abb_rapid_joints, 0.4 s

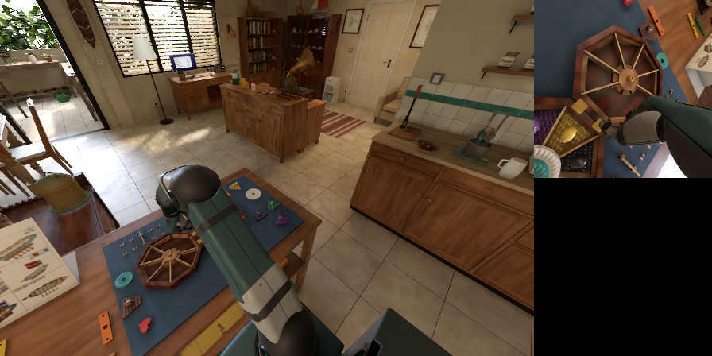R joints -1 44 89 33 -92, 657 -21 944, 24 -60 -77, 11 80 -59, 0, tips 51 45 117, 20 45 120, 5 40 64. Torso joints 685. Base. Camera 2 113 1650, 57 -55 -61, -70 -72 0
MoveAbsJ [-1.2,44.0,88.5,32.6,-91.7], vmax, fine, tool0;
g_MoveTo 0.0;
Set_thumb [51.0,45.2,117.4];
Set_index [20.3,45.2,119.5];
Set_middle [5.5,39.9,63.6];
Set_torso [685.1];
Set_base [0.0,0.0,0.0];

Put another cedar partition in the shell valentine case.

MoveAbsJ [0.1,55.8,64.9,49.2,-135.4], vmax, fine, tool0;
Set_index [20.3,45.4,119.6];
Set_middle [5.5,40.0,63.6];
